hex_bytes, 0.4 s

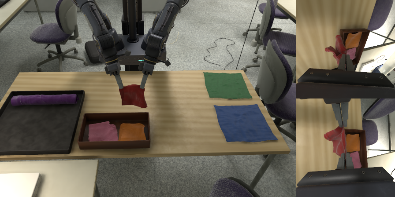R -127 727 896, 30 87 -40, 3 -42 -91, 4. L -20 727 899, -29 87 -41, 2 -42 -91, 2. Base. Camera 927, 1 67 74, 100 -1 0

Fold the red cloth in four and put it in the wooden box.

7E3B569BB57C80B73CF1A8ECB6498557F7FD8B0FFF800800800
